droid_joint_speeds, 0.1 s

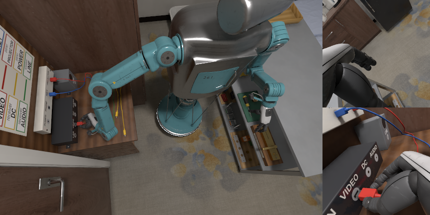R joints 30 74 -83 72 46 -87 -132, 133 -733 41, -3 -87 -49, -100 4 -2, 8, tips 16 29 124, 16 60 125, 6 45 63. L joints -7 18 -4 144 10 -96 17, 336 238 127, -6 0 -100, -100 0 6, 96, tips 15 12 123, 21 -106 124, 4 -106 125. Torso joints 366. Base. Camera 466 -368 994, -33 12 -94, 21 98 5

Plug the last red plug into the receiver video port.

[0.01, -0.01, 0.01, 0.01, 0.00, -0.03, 0.01, 1.00, 0.000, -0.010, 0.000, 0.000, 0.011, 0.001, 0.001, 0.000, 0.011, 0.00, 0.00, 0.00, 0.00, 0.00, 0.00, 0.00, 0.00, 0.000, 0.000, 0.000, 0.000, 0.000, 0.000, 0.000, 0.000, 0.000, 0.000, 0.000, 0.000, 0.00]
